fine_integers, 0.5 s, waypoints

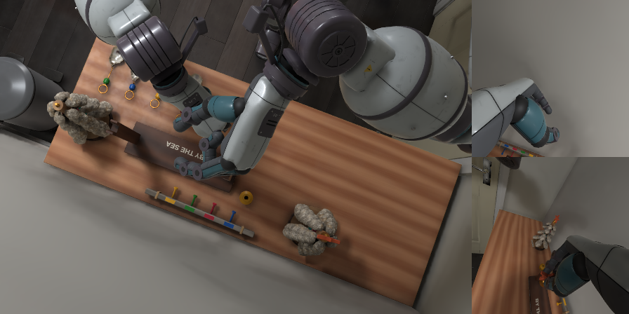R 615 -96 274, 1 2 -100, 55 83 2, 2, tips 21 46 153, 34 68 155, 9 69 154. L 696 -87 549, 33 -74 -59, -92 -40 -1, 20, tips 22 -30 154, 23 -87 155, 9 -54 93. Base. Camera 730 10 1166, -7 -3 -100, -36 93 0
61452,-9554,27394,-9040,-30083,-331,207,2136,4566,15292,3412,6772,15451,911,6853,15404,69557,-8721,54903,20306,-13425,10431,2045,2175,-2966,15351,2266,-8680,15469,865,-5420,9291,0,0,0

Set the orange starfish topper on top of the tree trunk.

66040,-27935,31721,-6980,-30589,-438,0,2438,6744,14527,3105,5631,15049,799,5799,14901,69575,-8744,54882,20316,-13425,10426,2022,2183,-2975,15352,2259,-8602,15464,862,-5430,9311,5,7,-2
